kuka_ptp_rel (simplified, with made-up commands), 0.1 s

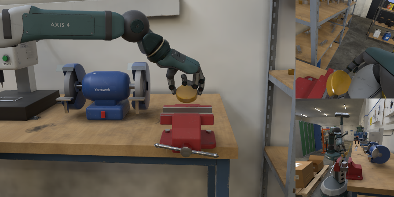R joints -70 36 57 43 40, 287 703 1062, -28 34 -90, 78 63 0, 34, tips 15 13 124, 14 81 125, 6 44 64. Torso joints 491. Camera 887 134 1245, -79 57 -24, 59 80 -4

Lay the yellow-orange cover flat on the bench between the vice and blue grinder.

PTP_REL {A1 0.01, A2 0.18, A3 -0.39, A4 0.22, A5 -0.01}
GRIP(19.3)
SET_middle({middle_x 0.0, middle_y 1.0, middle_z -1.5})
